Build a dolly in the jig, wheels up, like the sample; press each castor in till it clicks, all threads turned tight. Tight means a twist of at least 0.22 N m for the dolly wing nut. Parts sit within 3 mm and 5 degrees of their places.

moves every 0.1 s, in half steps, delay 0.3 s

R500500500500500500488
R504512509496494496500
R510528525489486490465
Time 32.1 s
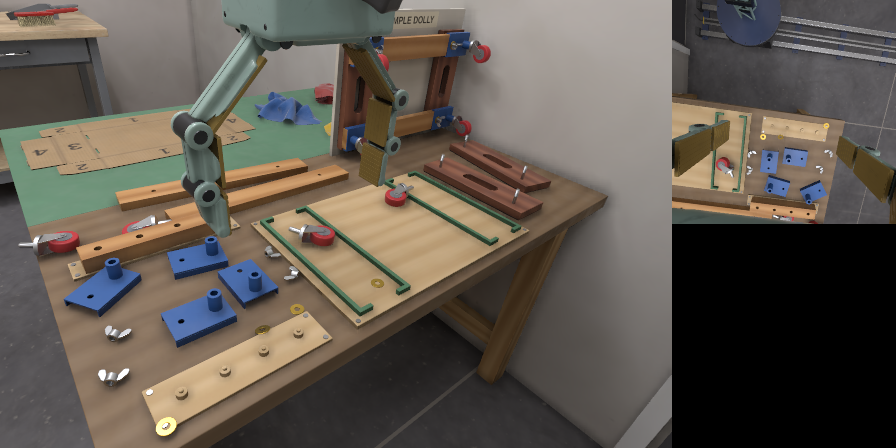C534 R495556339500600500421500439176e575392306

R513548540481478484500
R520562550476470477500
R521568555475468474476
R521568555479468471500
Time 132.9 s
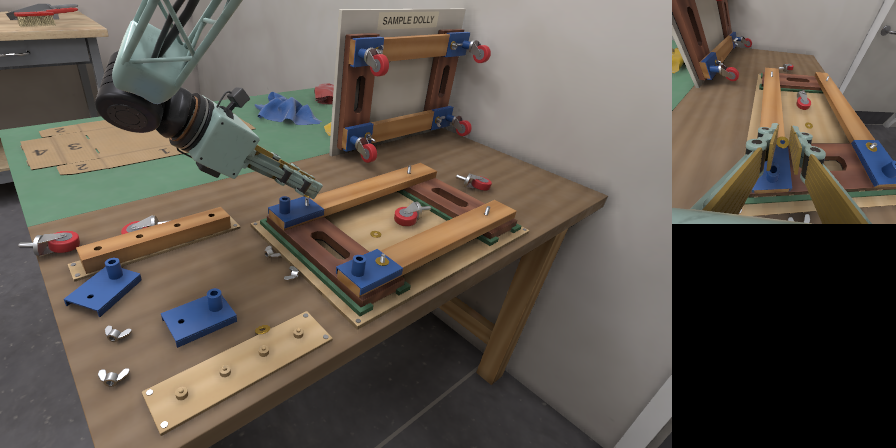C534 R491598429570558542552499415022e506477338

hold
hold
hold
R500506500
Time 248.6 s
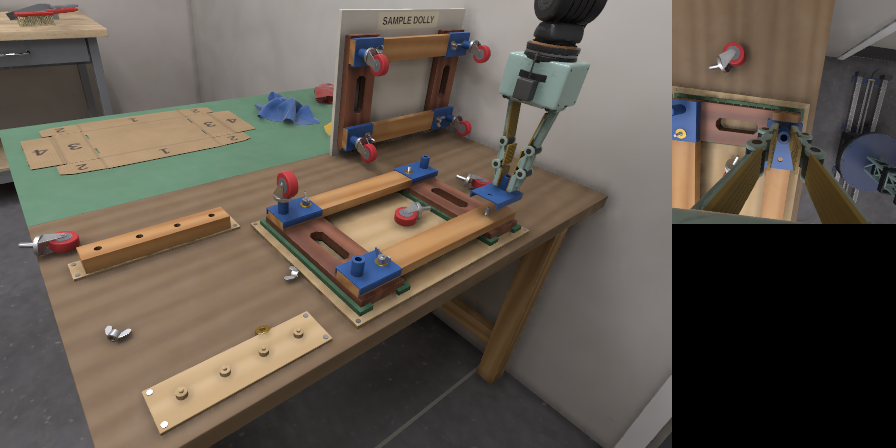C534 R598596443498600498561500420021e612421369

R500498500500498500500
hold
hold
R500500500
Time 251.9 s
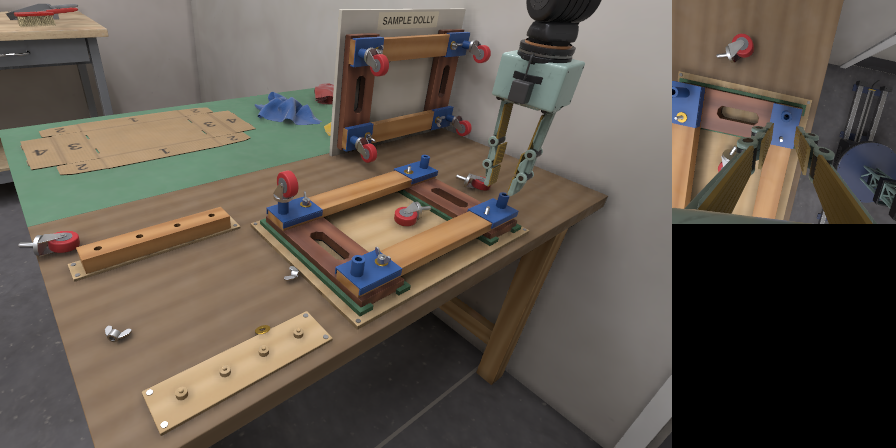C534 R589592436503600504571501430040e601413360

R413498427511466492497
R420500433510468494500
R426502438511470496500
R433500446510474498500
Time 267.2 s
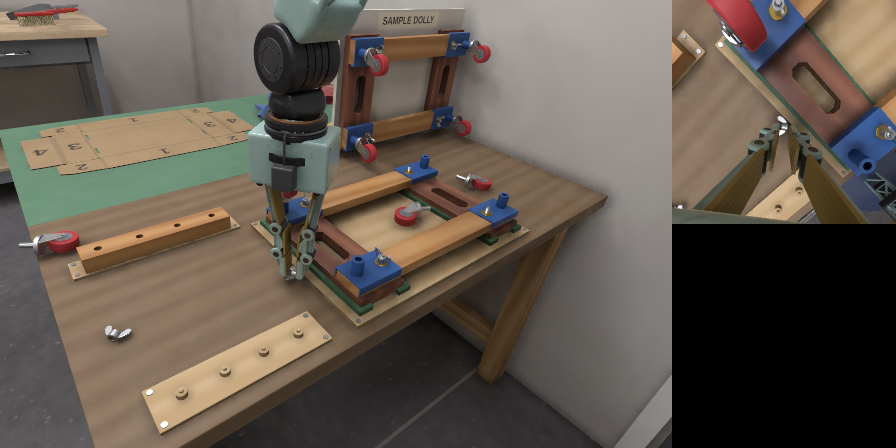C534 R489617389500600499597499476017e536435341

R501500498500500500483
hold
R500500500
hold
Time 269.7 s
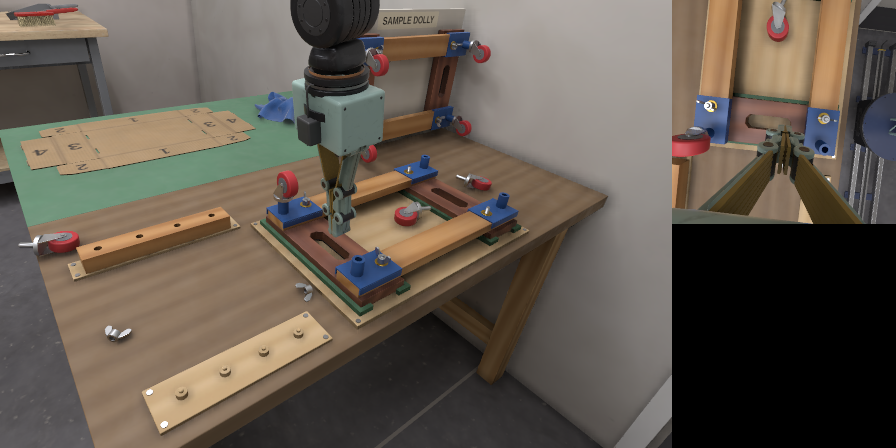C534 R507600398509599507558500419000e547422339

R485504477497558505508
R485504477497560505509
R485506477497560505500
R485506477500562504504
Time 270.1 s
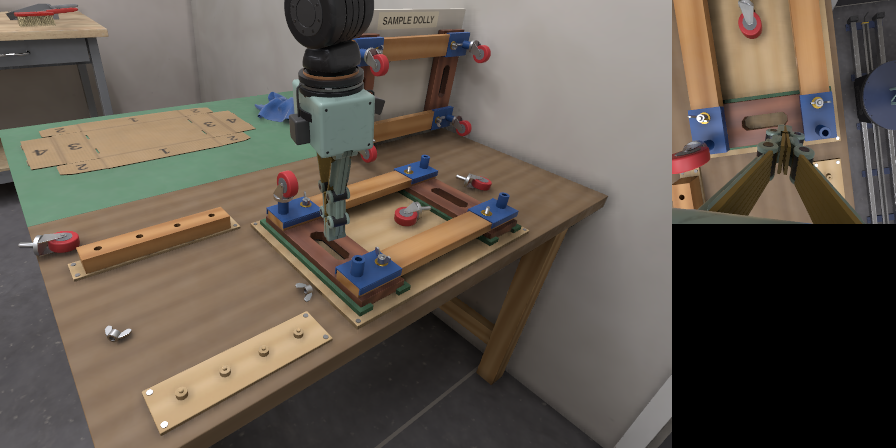C534 R505601394508600503527501404001e546422338

R485504477500562504500
R483504476499560506503
R484504478499560506500
R484504478502560505500
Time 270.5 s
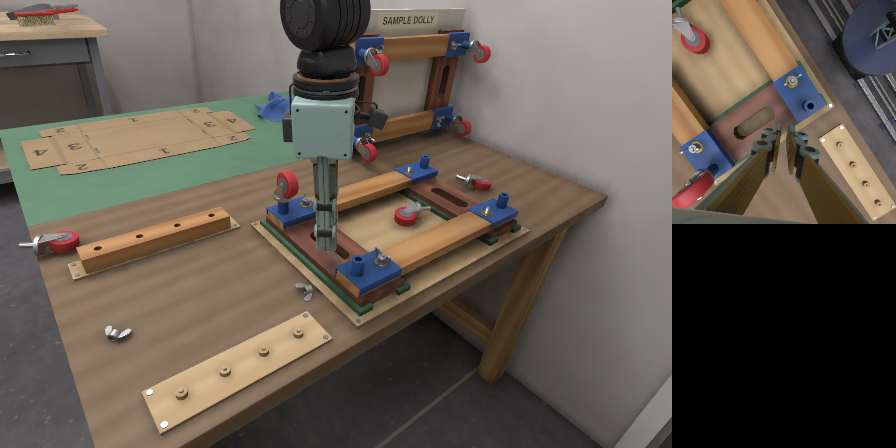C534 R502602389506600500480501402010e545422337

R485504477503558504500
R486504479501554503503
R489502486501542503500
R494502490501528503500
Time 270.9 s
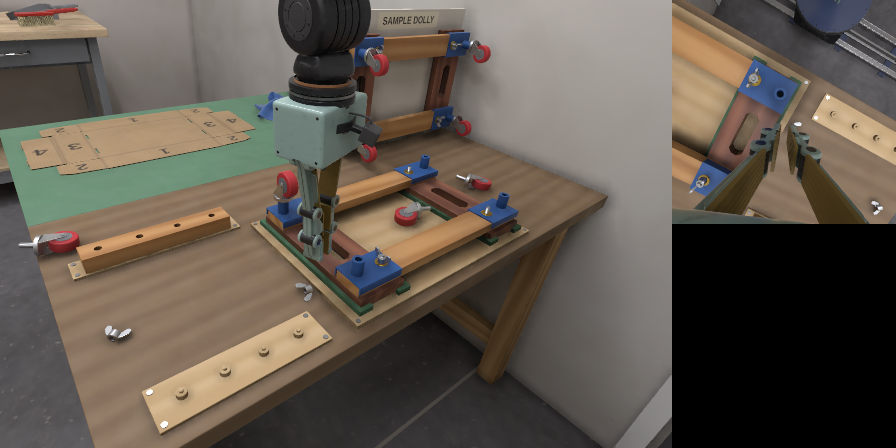C534 R498603384502600499438501421013e543421335

R496500494499514502500
hold
hold
hold
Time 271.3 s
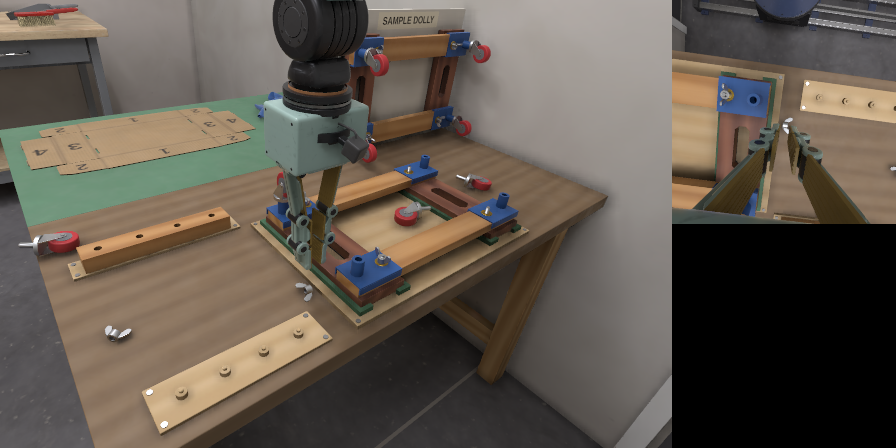C534 R496603381500600500420500441016e543421334

R500522500500496500500
R500544500500494500500
R497558501
R500556500502496501500
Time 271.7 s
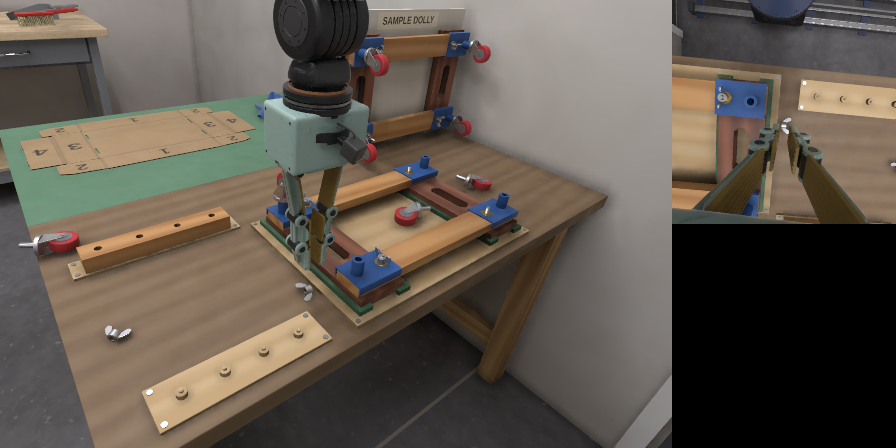C534 R496603381500600500418500442016e543421334

R500546500
R500530500
R500512500
hold
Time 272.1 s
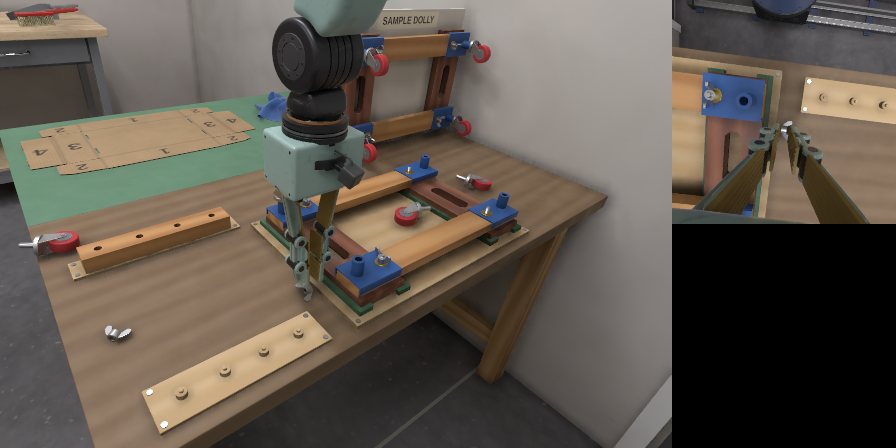C534 R496616381500600500421500439016e538430339

hold
hold
R500500500500500500484
hold
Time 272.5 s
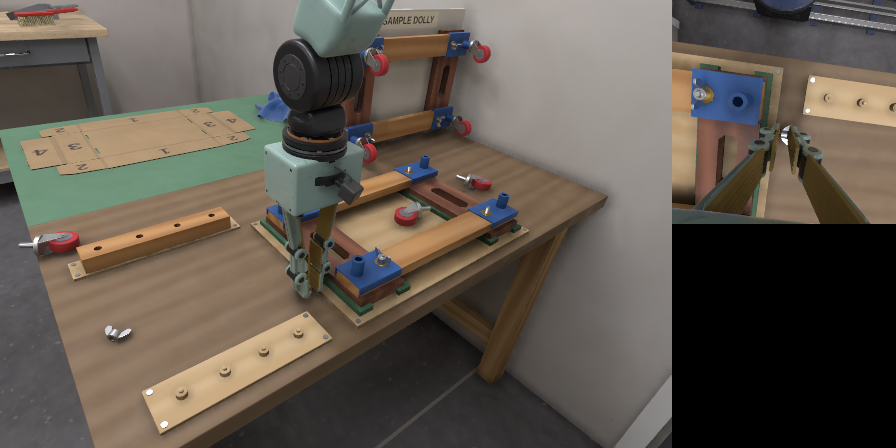C534 R496618381500600500421500439016e537431339

hold
hold
hold
hold
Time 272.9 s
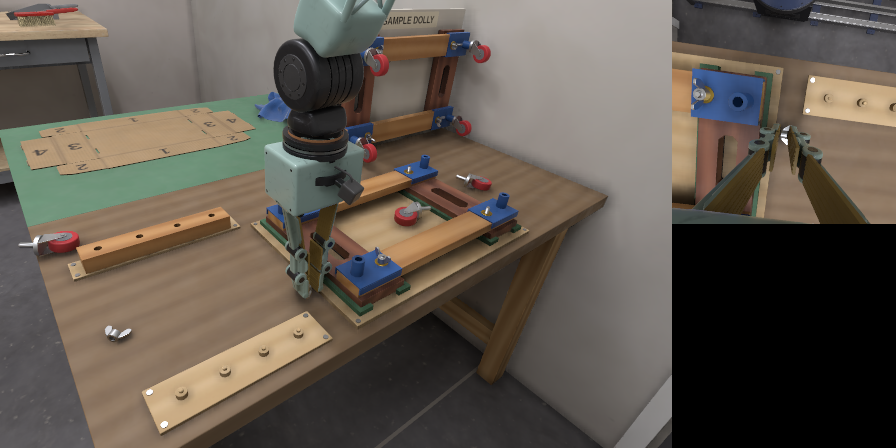C534 R496618381500600500421500439016e537431339

hold
hold
R500478500
R502454501
R513424506496500498500
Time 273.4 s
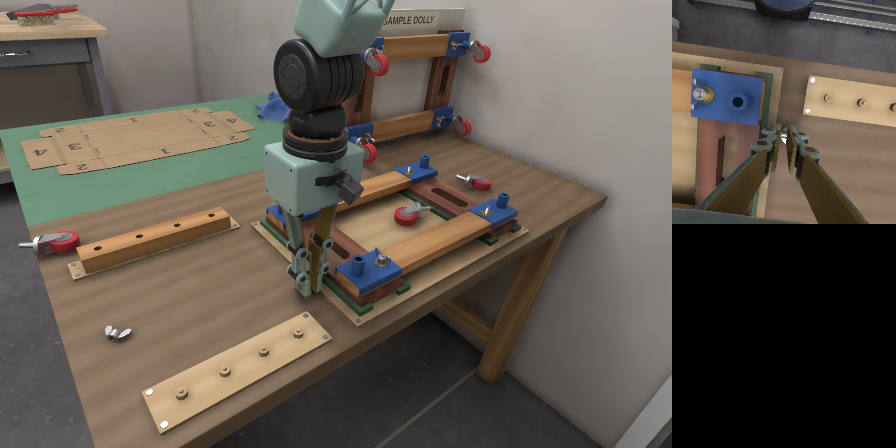C534 R496618381500600500421500439010e537431339

R528412516494500495500
R554420531488502489500
R576440545482502487500
R588470556479500485500
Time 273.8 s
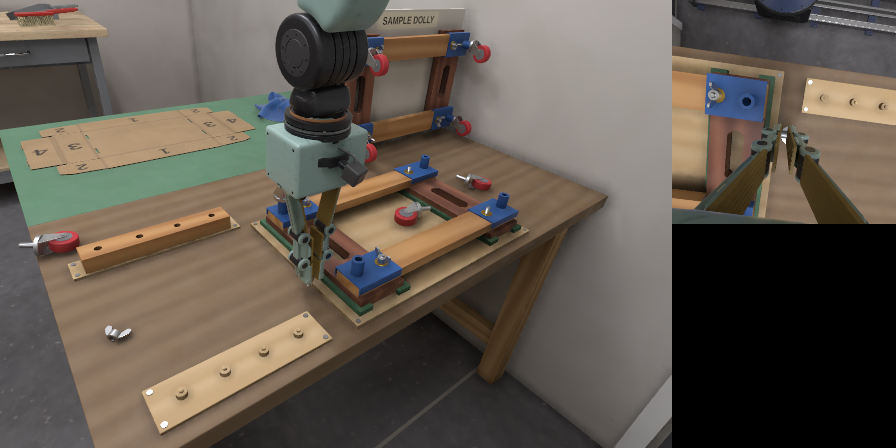C534 R497609381500600500421500439010e541424336

R598488558479500483500
R599502561480502481500
R600506559480502481500
R593516556482500482500
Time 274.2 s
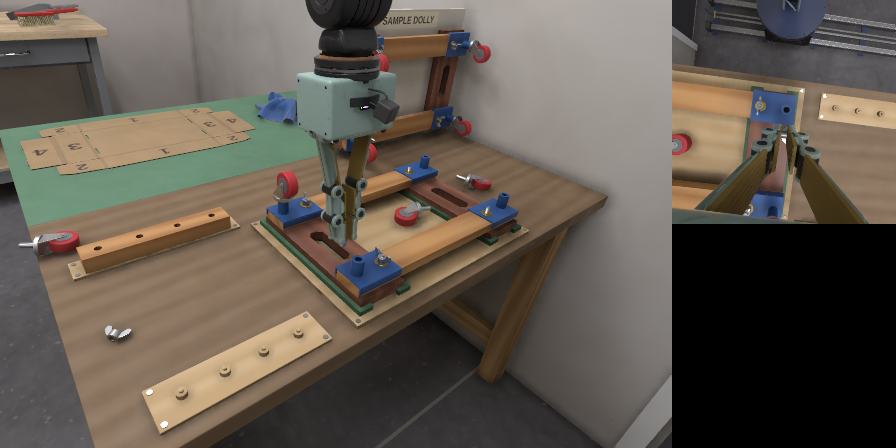C534 R514595391508599487421499439010e555421345

R585526549486500484500
R559534534491500487500
R531538518496498491500
R510530507
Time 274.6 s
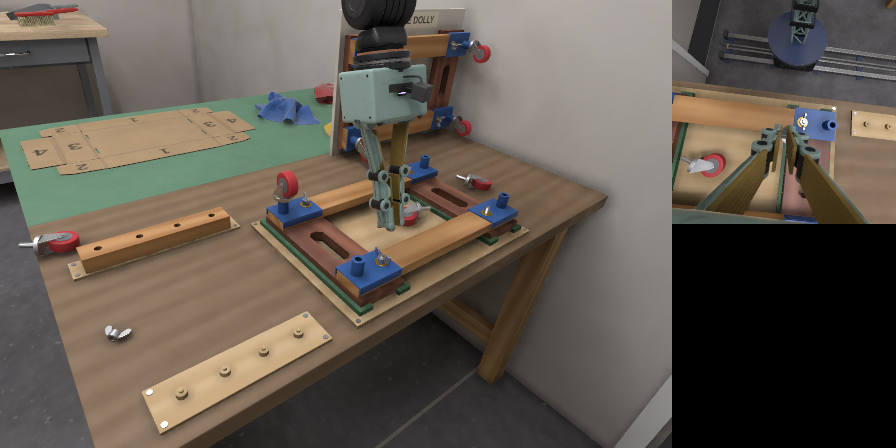C534 R534597404519594473420499441010e562432359

R504520502
R500514500
R500514500
hold
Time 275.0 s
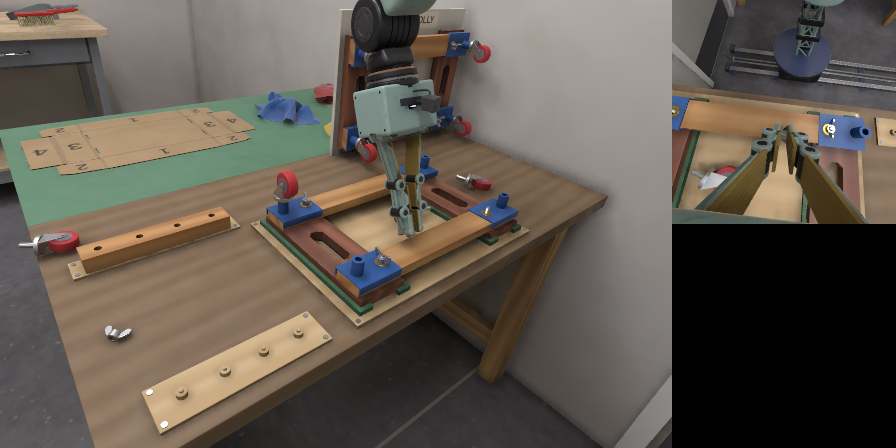C534 R541604407524592469420500440010e561439364

hold
hold
R500502500500500500510
R500500500500500500504
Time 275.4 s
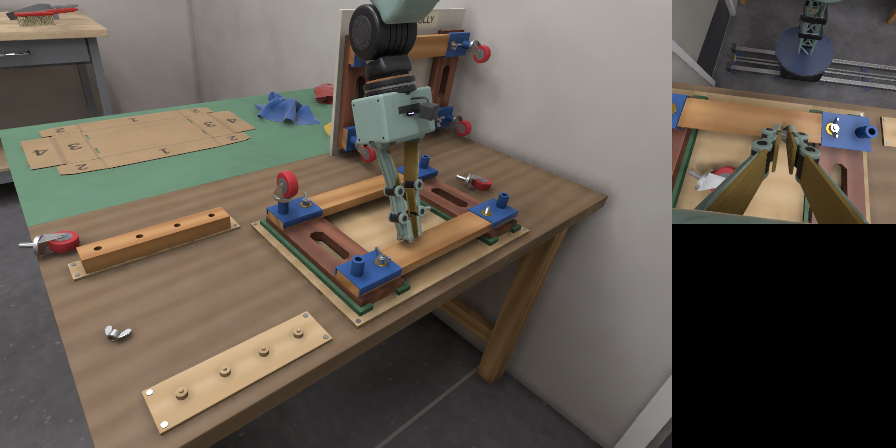C534 R541606407524592470420501440010e561440365

hold
hold
hold
hold
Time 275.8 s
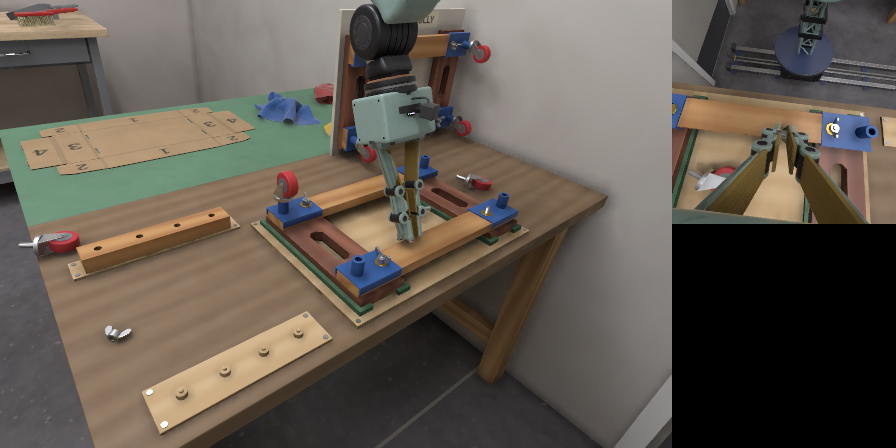C534 R541606407524592470420501440019e561440364

hold
R500496500
R500490500
hold
